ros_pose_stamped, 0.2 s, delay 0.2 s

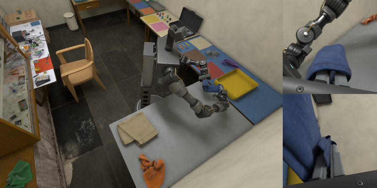R 636 -82 942, 11 99 0, 0 0 100, 4. L 474 -84 964, -12 -99 -1, -78 10 -61, 4. Base. Camera -115 -977 2038, -3 56 -83, 100 7 1
right_pose: {position: {x: 0.6356, y: -0.0818, z: 0.9421}, orientation: {x: 0.042, y: 0.706, z: 0.706, w: 0.039}}
right_gripper: {position: 0.0043}
left_pose: {position: {x: 0.4742, y: -0.0838, z: 0.9644}, orientation: {x: 0.274, y: -0.654, z: 0.614, w: 0.347}}
left_gripper: {position: 0.0043}
base: {forward: 0.0000, left: 0.0000, turn_left: 0.000}

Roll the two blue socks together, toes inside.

right_pose: {position: {x: 0.6354, y: -0.0826, z: 0.9570}, orientation: {x: 0.031, y: 0.707, z: 0.705, w: 0.049}}
right_gripper: {position: 0.0040}
left_pose: {position: {x: 0.4737, y: -0.0844, z: 0.9651}, orientation: {x: 0.275, y: -0.654, z: 0.614, w: 0.347}}
left_gripper: {position: 0.0041}
